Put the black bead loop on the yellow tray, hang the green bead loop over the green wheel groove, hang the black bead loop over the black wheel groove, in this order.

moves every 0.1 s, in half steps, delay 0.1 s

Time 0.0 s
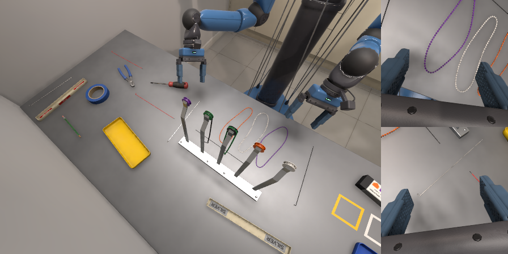C563 R495645375495572431410466471094e570619446 L594646325465588468409476534094e670619395

hold
R500500500501480518500
R500500500504450548500
R500498500506432566500
R500498500506428570500
R500500500506426570500
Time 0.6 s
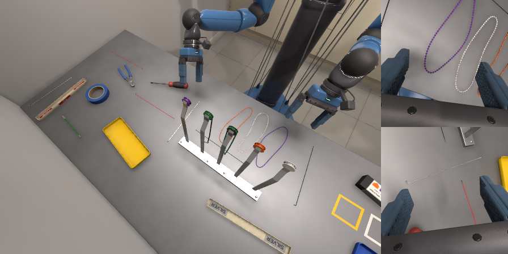C563 R495644375494572431446440441094e570619446 L594646325465588468409476534094e670619395

R502500500506426570500
R500500500506426570500
R500500500508426570500
R500500502508428570500
R500498500506428570500
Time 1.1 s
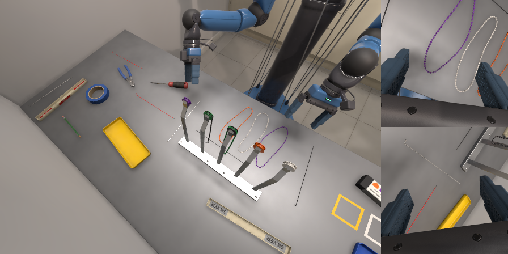C563 R495645375494572431540438432094e570619446 L594646325465588468409476534094e670619395

R500498500506426570500
R500500500506426570500
R500500500506428568500
R500500500508428570500
R500500500508426570500
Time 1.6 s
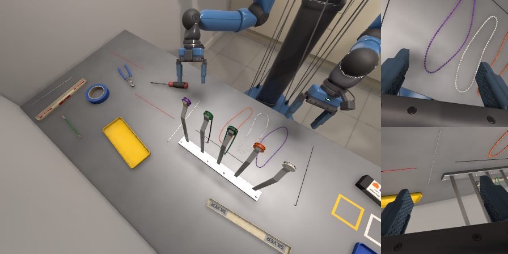C563 R495645375495572431598491483094e570619446 L594646325465588468409476534094e670619395

R502500500506426570500
R500498500506426570500
R500498502506428570500
R500498500506428570500
R500500500506426570500
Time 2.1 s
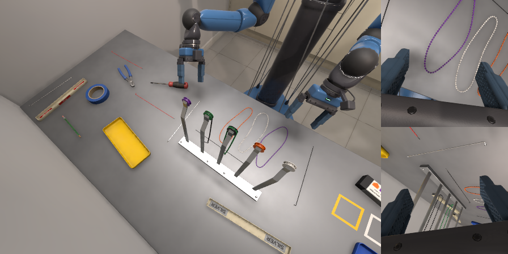C563 R495644375494572431570552549094e570619446 L594646325465588468409476534094e670619395

R500500500504446552500
R500500500501478522500
hold
R502500500500500500500
hold
B502498500
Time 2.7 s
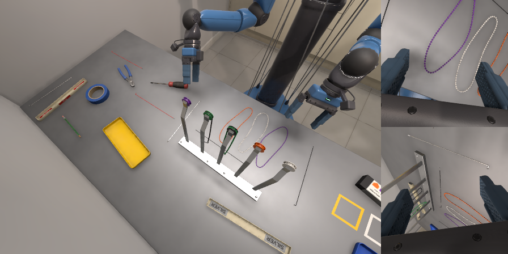C563 R495645375494572431533567567094e570619446 L594646325465588468409476534094e670619395

B507493500
R498500500 B514487500
B521481500
B527476500
B531473500
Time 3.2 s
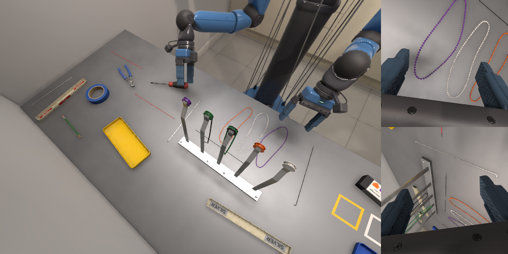C563 R486644372494572431533567567094e563619443 L586645322465588468409476534094e662619393

B534470500
B535469500
B535469500
B533471500
B529474500
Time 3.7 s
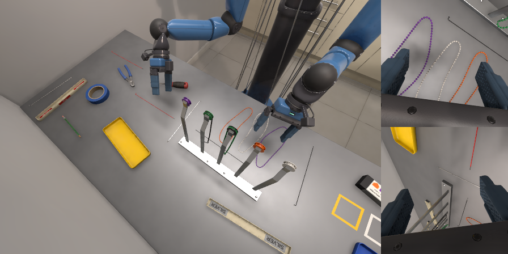C563 R462644363494572431533567567094e540619434 L561646312465588468409476534094e639619384

B524478499
B519483499
B513489500
hold
hold
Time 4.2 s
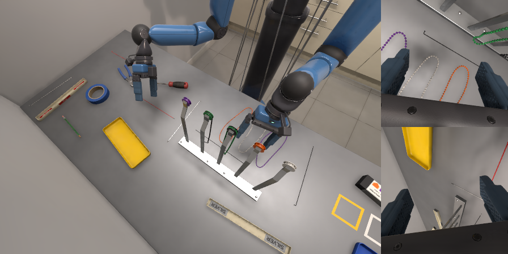C563 R448645357495572431533567567094e524619428 L547646307465588468409477534094e624619378

hold
hold
hold
hold
hold
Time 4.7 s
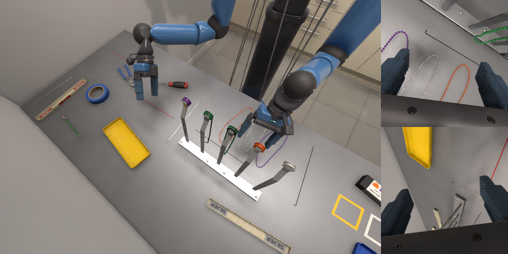C563 R449644358494572431533567567094e525619428 L548646307465588468409476534094e624619378

hold
hold
R512492496502496504495 L512488492496498500495
R522488491504490510485 L525478481494496498482
R537482485505484516500 L539466465490494494500
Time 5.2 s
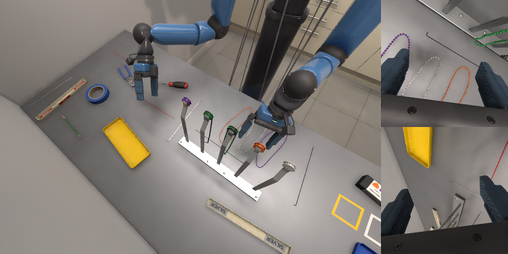C563 R450643357494572431530567568094e525619428 L550644306466588466409477534092e624619378

R545476482507480522477 L552454452484492491477
R551472478507478524500 L562444446482490491500
R553472478507478524490 L568440444482490491484
R553472478507478524500 L570438442480490491500
R551474478507476524489 L568438442480490491487
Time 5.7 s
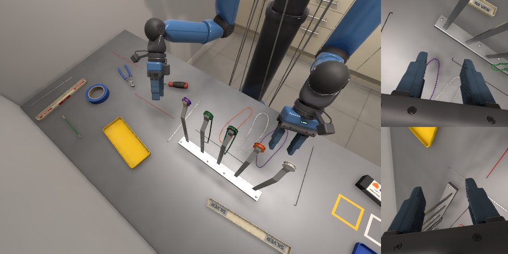C563 R463637352491576435501565576058e531619431 L566630292475584451405489529046e624619376

R549474478507476524500 L562442446482490491500
R551474478509478524489 L554450452484490491495
R551472476509478524500 L539462465488492494500
R549472474507476524489 L527476479492496496500
R547472474507476524500 L512488490496498498500
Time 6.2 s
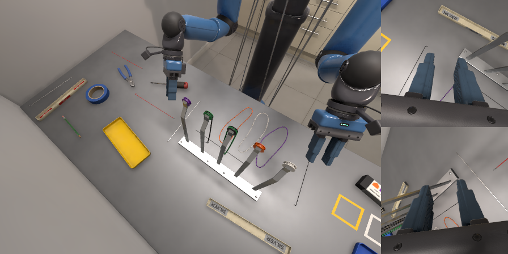C563 R478629345486578439469555578029e534619433 L580617280485577438402499522029e622618371

R547472474507476524493 L504496496
R547472472507478522500
R545472470507478522500
R545470468509476524500
R545472468509476524500
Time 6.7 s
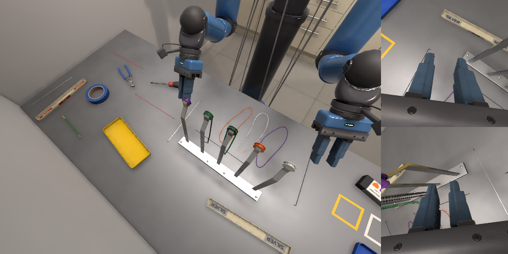C563 R490622337481579441441539571018e533619431 L581616279486577437402500521029e622618371

R543472465507478524500
R541472465507478524500
R541470463507476524500
R539472463509476524500
R539472463509478522500
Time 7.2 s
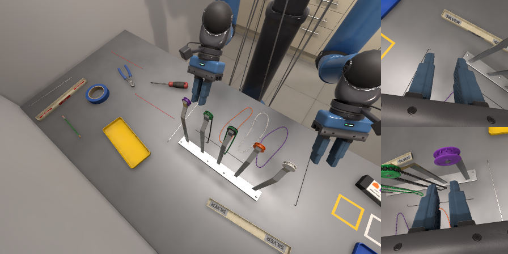C563 R502614328475578443420517558018e531619423 L581616279486577437402500521029e622618371

R535474465507480522500
R527480473505484518500
R519486483504488510500
R508492492
hold
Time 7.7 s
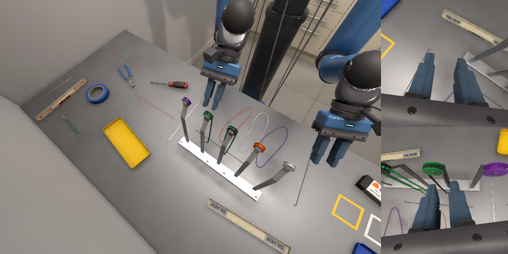C563 R510608320471577443411500545018e532617413 L581616279486577437402500521029e622618371

R500500500
hold
R500502500
R498516502500500502500
R496532502
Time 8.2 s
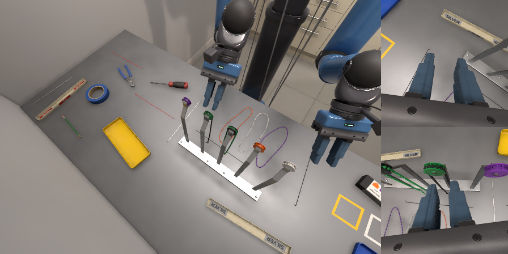C563 R510609320471577443411500545018e532617412 L581616279486577437402500521029e622618371

R494544498
R488550492
R485542481
R485530475
R485518471
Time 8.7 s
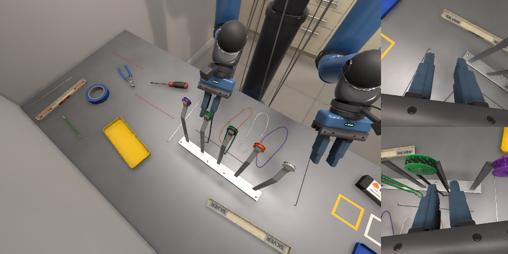C563 R507620317471577443411500545018e532618418 L581616279486577437402500521029e622618371

R487512476 L500500500
R492504486
hold
hold
R502500502500500500483
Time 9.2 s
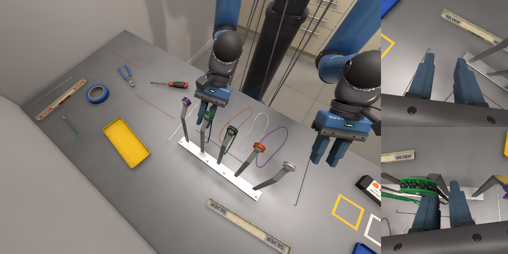C563 R505623313471577443411500545018e531618415 L581616279486577437402500521029e622618371

hold
hold
hold
hold
hold
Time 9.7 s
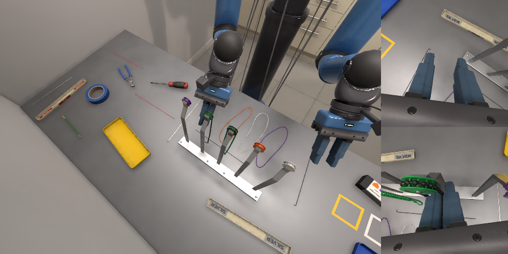C563 R505623313471577443411500545006e531618415 L581616279486577437402500521029e622618371

hold
hold
hold
hold
hold
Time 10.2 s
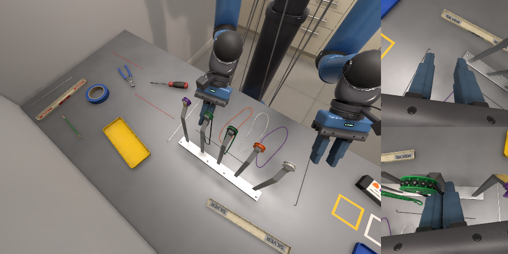C563 R505623313471577443411500545006e531618415 L581616279486577437402500521029e622618371

hold
hold
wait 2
R492486512
R483472523
R481454529
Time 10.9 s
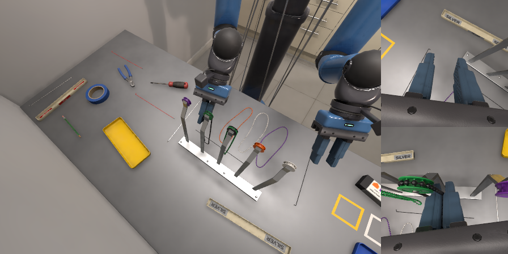C563 R504621315471577443411500545006e531618415 L581616279486577437402500521029e622618371

R483436525498500500500
R489424516
R498422506
R508436494502500500500
R514456488
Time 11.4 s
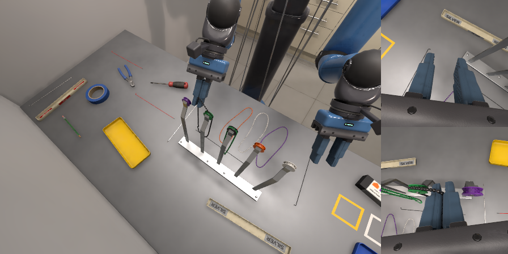C563 R501602319471576442411500545006e529616409 L581616279486577437402500521029e622618371

R517476485
R519492485
R518498487
R516500489
R516500489
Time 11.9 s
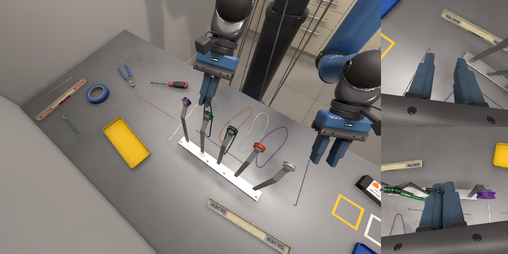C563 R506598315471576442411500545006e529614401 L581616279486577437402500521029e622618371

R514500486
R517500485
R520500487
R524498493
R528498501
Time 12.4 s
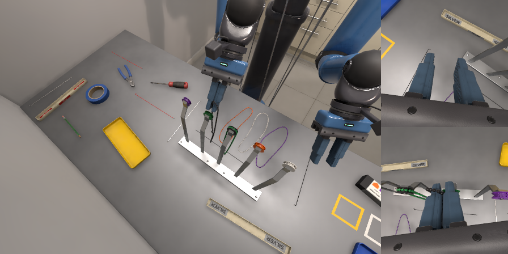C563 R511598312471576442411500545006e531613399 L581616279486577437402500521029e622618371

R526498513
R517500523
R499500536500504500500
R484500545500508498500
R478498551500508498500
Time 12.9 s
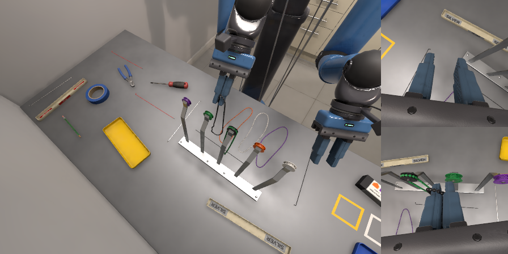C563 R514598318470576443412500547006e533614402 L581616279486577437402500521029e622618371

R472500555502510500500
R452500556502512500500
R428502554502516500500
R414506543502518500500
R411508531502518500500
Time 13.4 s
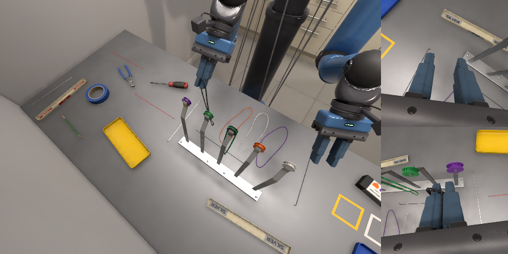C563 R501598332464577447418501557006e530617410 L581616279486577437402500522029e622618371

R411508515500518500500
R412510501500518500500 L498500500
R412514485500516500500 L488498506500502500500
R413518471502516500500 L474494513500506500497
R415520459502518500500 L453488524500512500500
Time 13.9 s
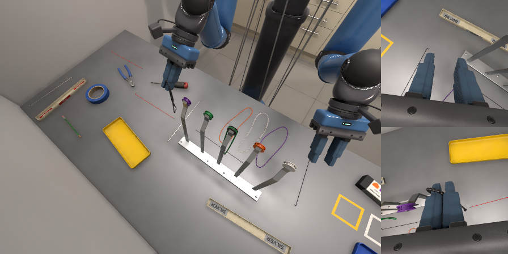C563 R476602333457578454428501569006e524616409 L579616280485577438403500523029e622618371

R418522451500516500500 L435486534500516500500
R420526447500514502500 L423484539500518500500
R422528445500516502500 L417482541500518500495
R424530445498516500500 L414482543500518500500
R428530447498514500500 L414482543500520500500
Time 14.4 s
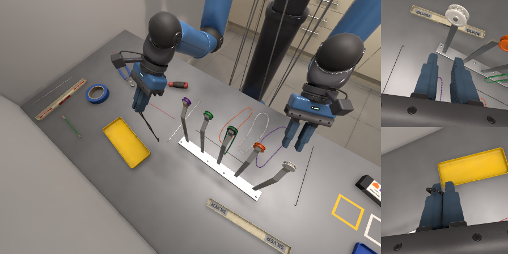C563 R453609319451579463440500580006e515611398 L559611290476576440407500537021e617618369

R436526454500512500500 L414480543500520500500
R445524460500510500500 L416482543500520502496
R455520468500508500500 L425484541500518502500
R465516475500506502500 L435484536502516500500
R477510481498504502500 L453488526502512500500
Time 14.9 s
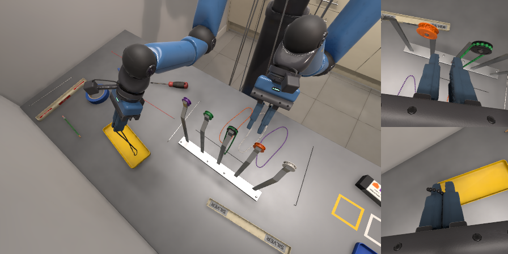C563 R437616309448579468448500585006e507604389 L537607301466576445415501553017e607615367

R486506486498504500500 L469492517500508502500
R494502492 L486498508
hold
L502498500500500500500
hold
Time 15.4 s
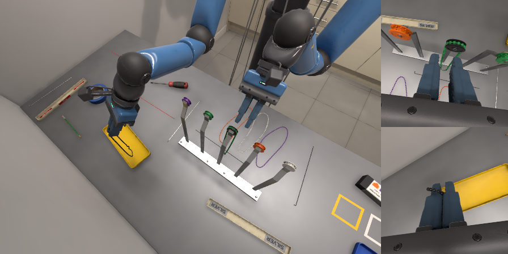C563 R434618306447579469450501587006e505602387 L531606304463576447418500557017e603614367

hold
hold
hold
hold
hold
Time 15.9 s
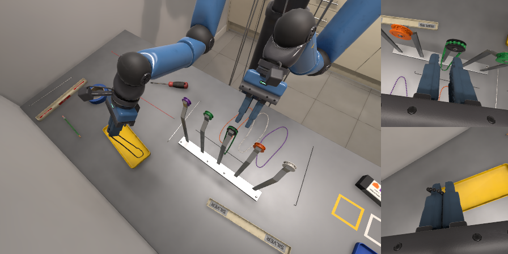C563 R434618306447579469450501587006e505602387 L531605304463576447418500557017e603614366

hold
R500500502
hold
hold
hold
